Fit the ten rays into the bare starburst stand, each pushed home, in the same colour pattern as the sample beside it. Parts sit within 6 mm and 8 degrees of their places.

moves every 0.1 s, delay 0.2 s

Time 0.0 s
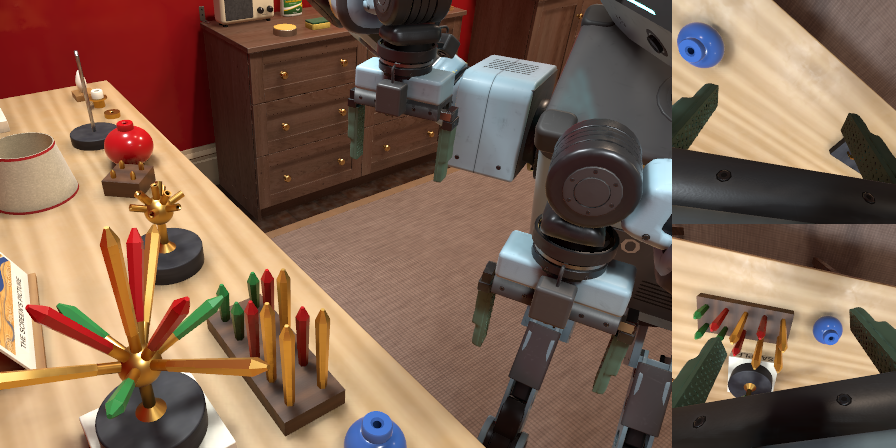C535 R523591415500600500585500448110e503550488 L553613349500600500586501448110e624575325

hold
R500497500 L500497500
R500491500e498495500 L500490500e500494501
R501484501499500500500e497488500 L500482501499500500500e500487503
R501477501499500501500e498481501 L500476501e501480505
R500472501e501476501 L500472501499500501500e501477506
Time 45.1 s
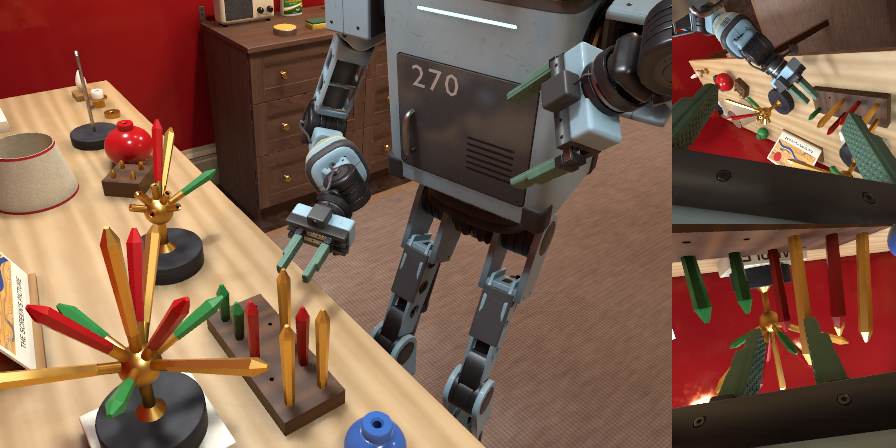C535 R486650426458524413590503457036e498640551 L558580411457571556493559420110e653569373

hold
hold
hold
R494503488
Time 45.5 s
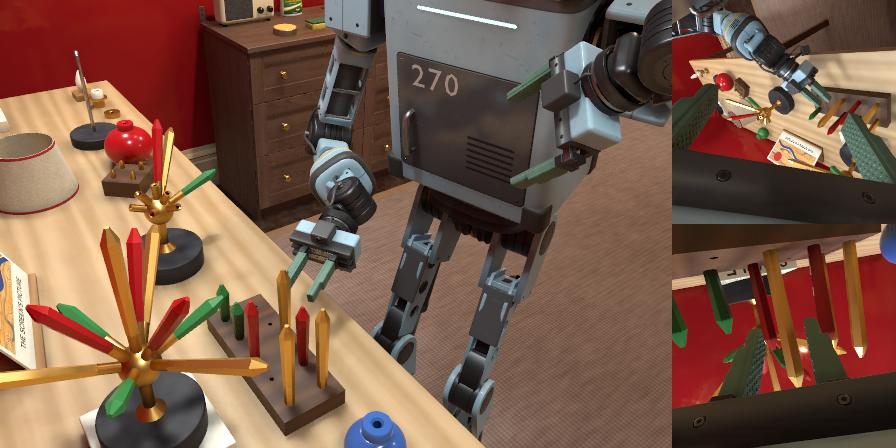C535 R487652420458525413590500457036e500642545 L558580411457571556493559420110e653569373

R489507476
R486509471
R486509472
R489506478
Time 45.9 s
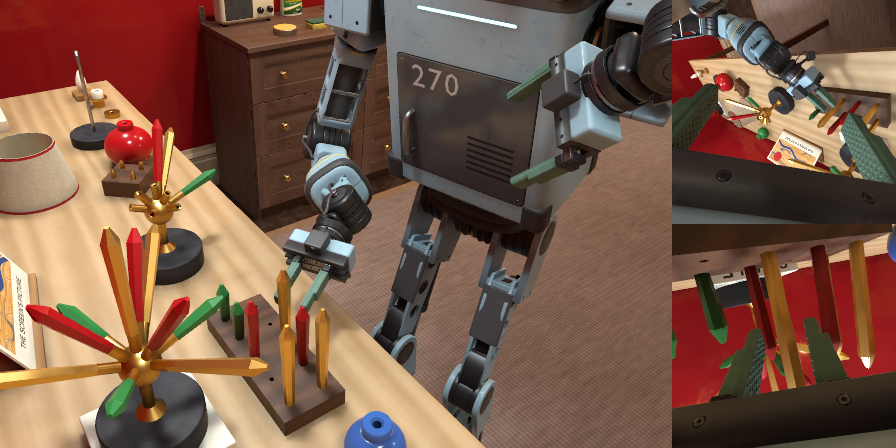C535 R484654413458525413590500457036e499643540 L558580411457571556493559420110e653569373

R494504486e494499485
R497502493e495499493
hold
hold
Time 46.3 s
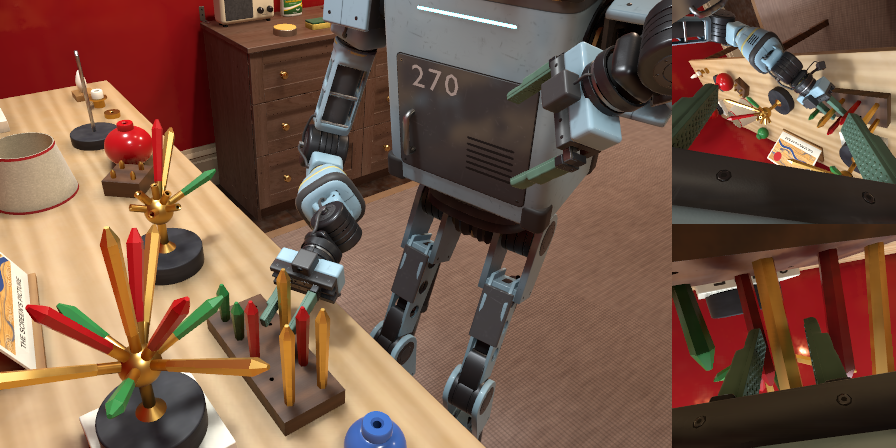C535 R480656405458525413590500457036e498643531 L558580411457571556493559420110e653569373

hold
R500500501500500500464
hold
R500500500
hold
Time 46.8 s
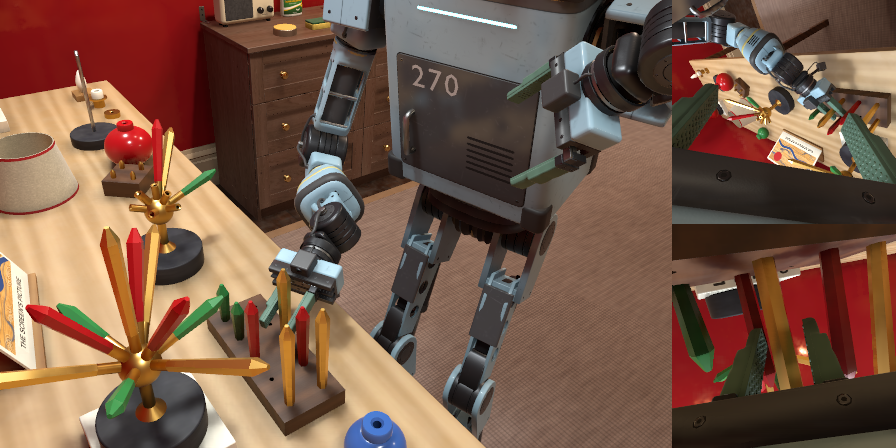C535 R480656405458525413590500457026e497643530 L558580411457571556493559420110e653569373

hold
hold
R500495500
R500486499
R497475502
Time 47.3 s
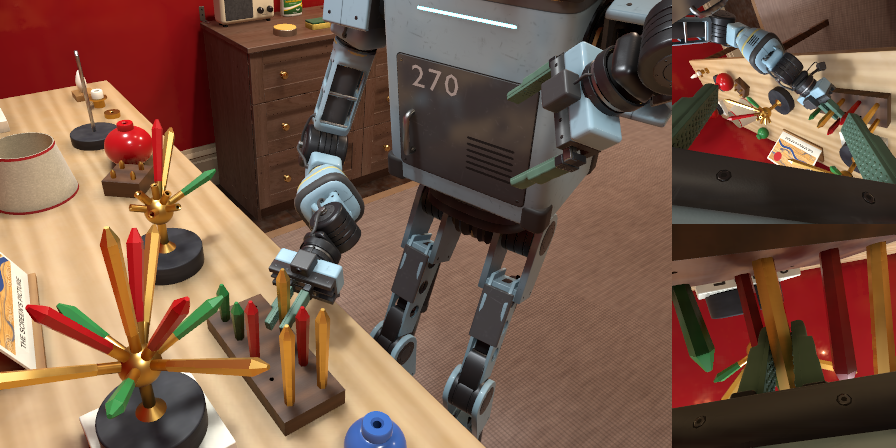C535 R480656405458525413590500457015e497643530 L558580411457571556493559420110e653569373

R492465509
R485462518500500499500e471489512
R477464525501500498500
R470467529501499496500
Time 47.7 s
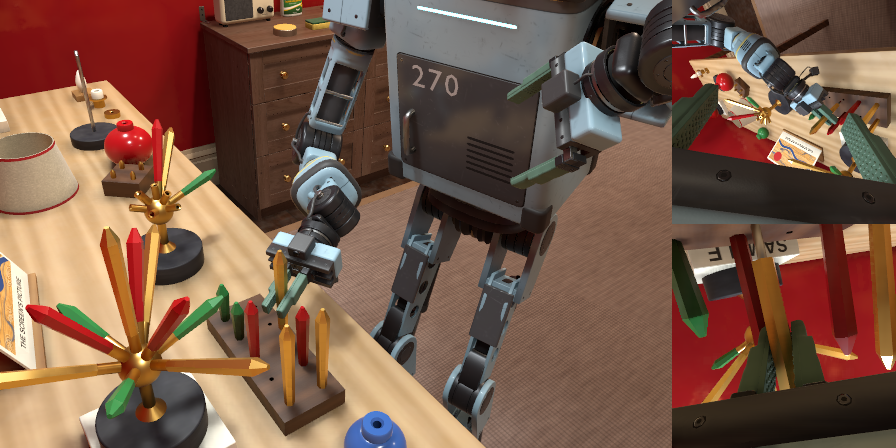C535 R478646407458525413590500457015e492641531 L558580411457571556493559420110e653569373

R466470529502499495500
R464473528502499493500
R462477527503500492500e460465527
R459480527504500491500
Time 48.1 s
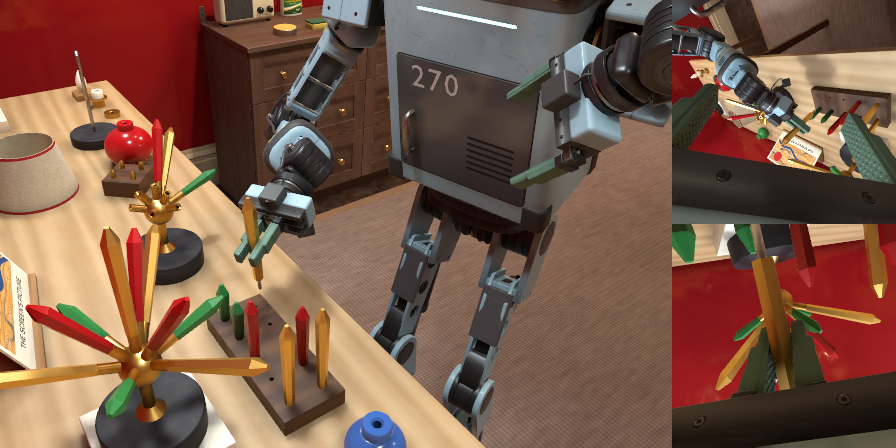C535 R466632419461529413591496458015e477633541 L558580411457571556493559420110e653569373

R456483526506499490500
R456486524507499489500
R456488522508500488500
R457492520510501488500
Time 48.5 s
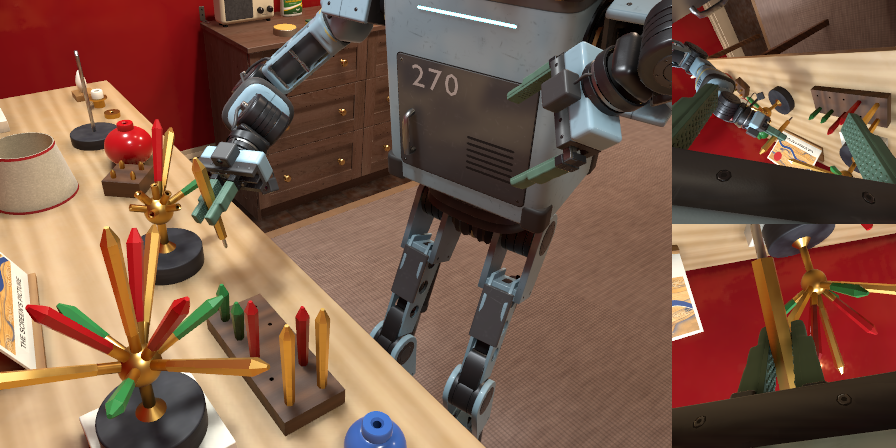C535 R449623431466539415590486458015e460616553 L558580411457571556493559420110e653569373

R457495519511501488500
R457498518512501488500
R456501516514502488500
R459504513515504489500
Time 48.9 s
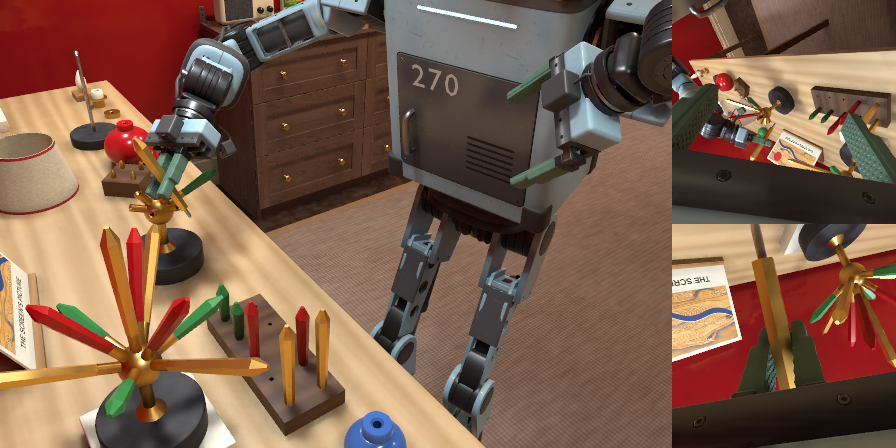C535 R430618440474556421586476455015e450596560 L558580411457571556493559420110e653569373

R463507511516505490500
R466509509516505492500
R469509507516506493500
R472512505517507494500
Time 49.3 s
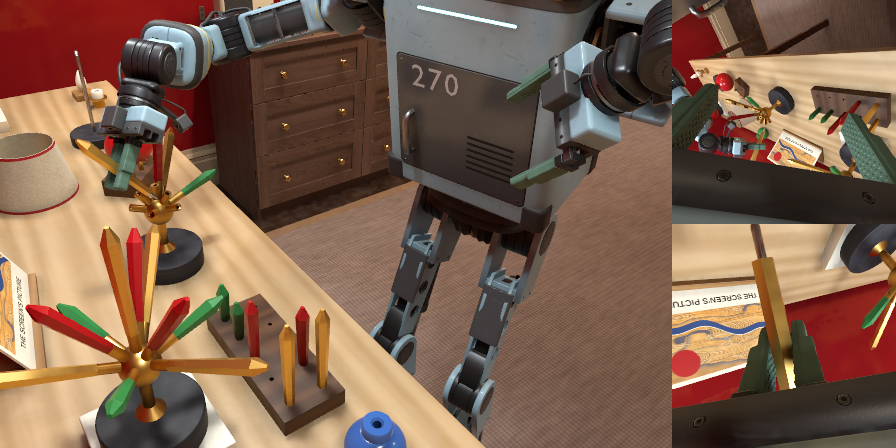C535 R412620446481575436579473445015e445591554 L558580411457571556493559420110e653569373

R474513504517508495500
R478514503516509495500
R480515502516510496500
R482518502516510497500
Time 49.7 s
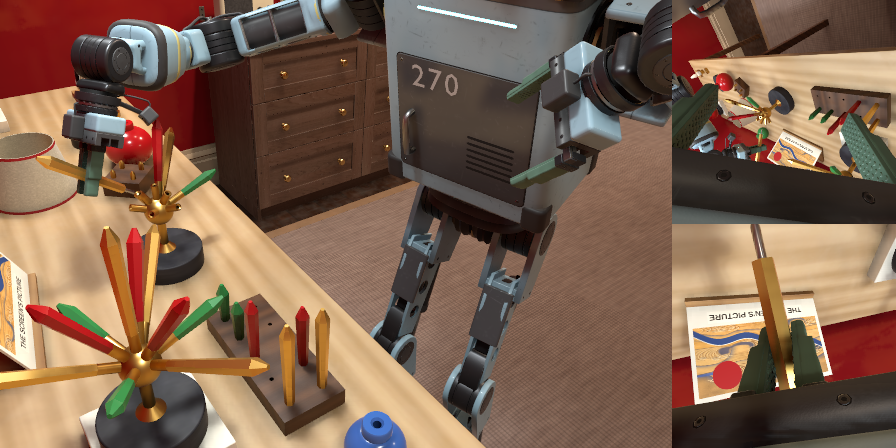C535 R399625449485589458571480432015e442590540 L558580411457571556493559420110e653569373

R484521502516510498500
R487521504512509499500
R491516505507506499500
R495510505503503500500
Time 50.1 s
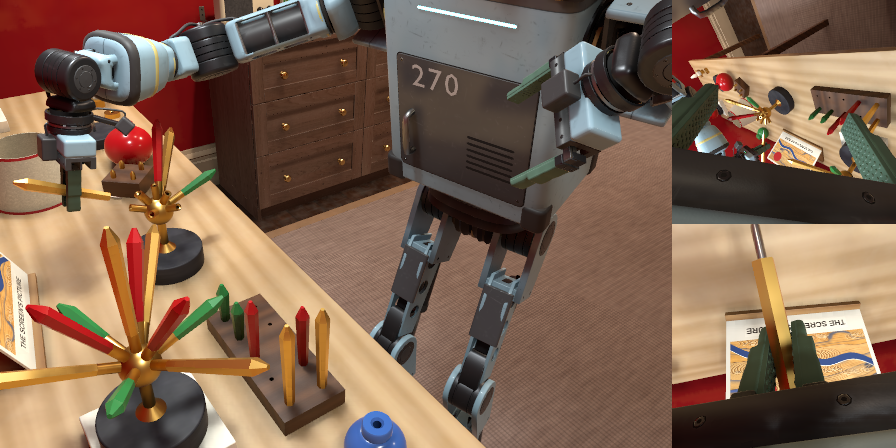C535 R392633450487598482559494419015e441589524 L558580411457571556493559420110e653569373

hold
R500501501
hold
hold
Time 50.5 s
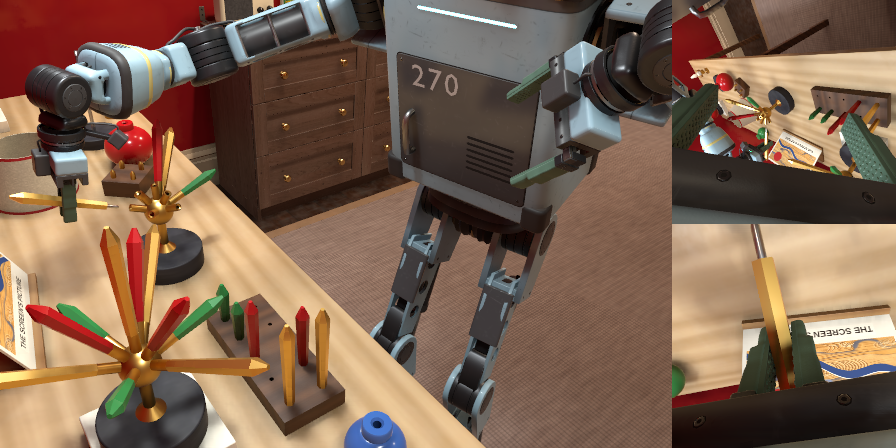C535 R389637452487599490554499416015e442589520 L558580411457571556493559420110e653569373

R504502503
R507504505
R508505506
R507504504
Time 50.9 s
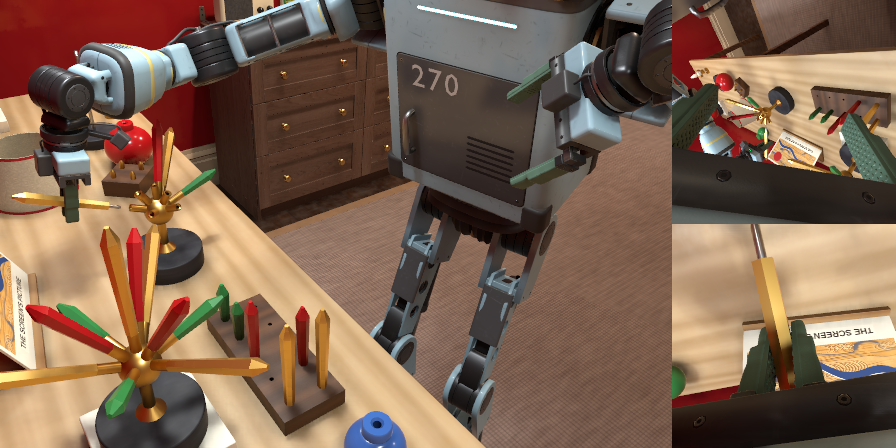C535 R390638453486599490554499416015e442590521 L558580411457571556493559420110e653569373

R506503504501500499500
R507503504
R507504504
R508504505
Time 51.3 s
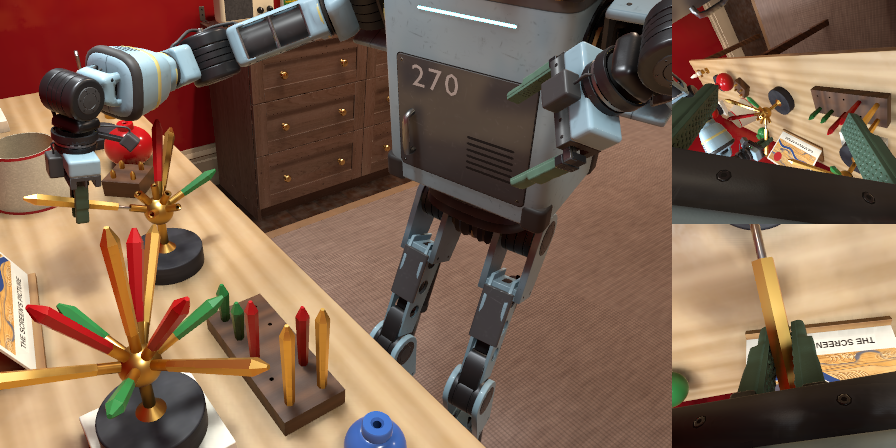C535 R393640455487599491554499416015e442591525 L558580411457571556493559420110e653569373

R509505506
R511507507
R512507508e500501513
R511507507
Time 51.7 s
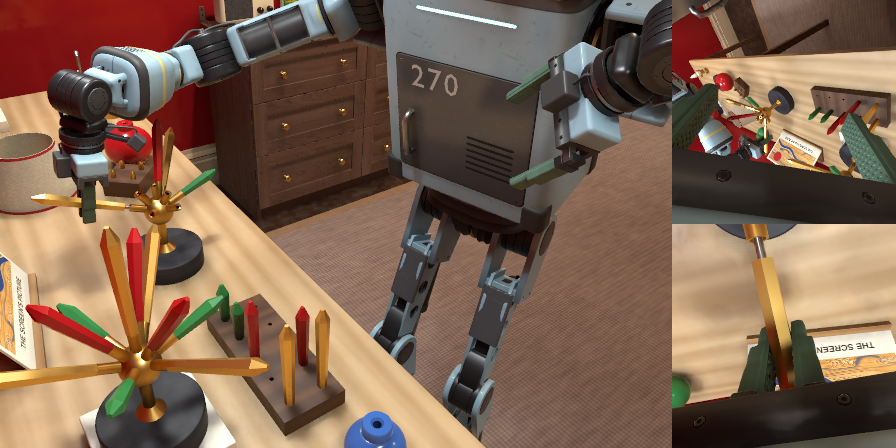C535 R395640456486599490554499416015e442592528 L558580411457571556493559420110e653569373

R508506505
hold
R502503501
R499502499
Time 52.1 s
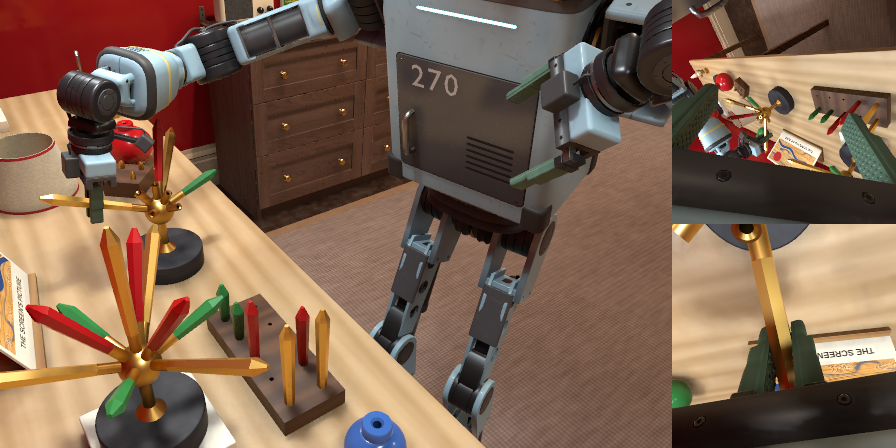C535 R398641457486599490554499416015e442592531 L558580411457571556493559420110e653569373

R499500499
hold
hold
R499500500500500500522
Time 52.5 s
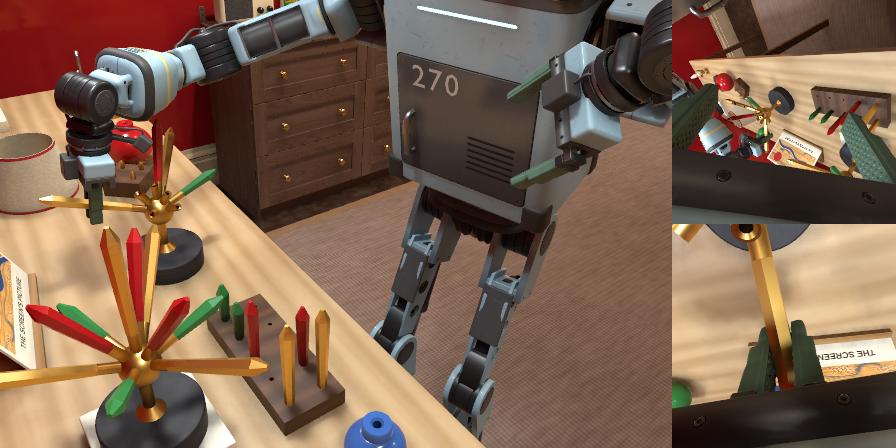C535 R397642457487599491554499416015e442592529 L558580411457571556493559420110e653569373

hold
hold
hold
R500498500
R502491501
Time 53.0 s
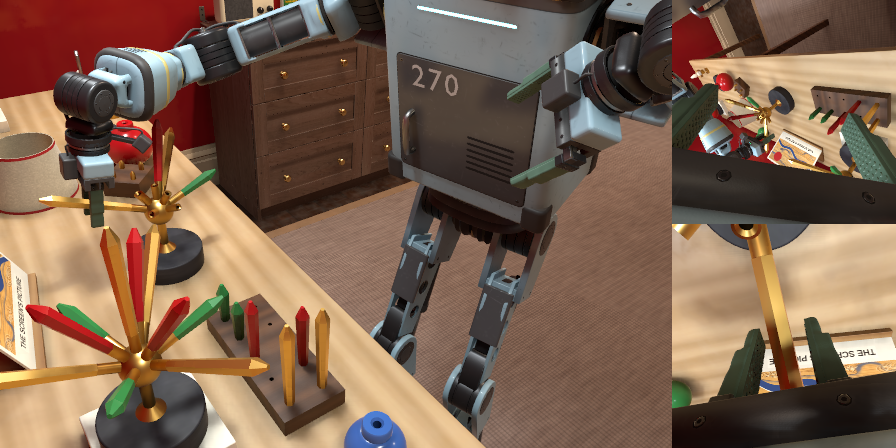C535 R397642457487599491554499416037e442592529 L558580411457571556493559420110e653569373

R504481502
R509473500499500501500
R515470496498498502500
R527479487494495505500
